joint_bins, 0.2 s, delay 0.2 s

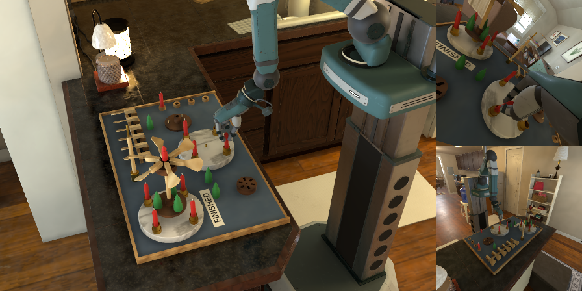R joints 18 47 138 -44 0, 444 -105 1013, 3 -1 -100, 95 -30 3, 0, tips 15 36 124, 17 54 125, 6 45 63. Torso joints 885. Base. Camera 955 994 2008, -31 -70 -65, -91 41 -1

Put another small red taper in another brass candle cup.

128 127 129 129 128 14 127 122 129 128 134 129 128 128 128 128 128 128 128
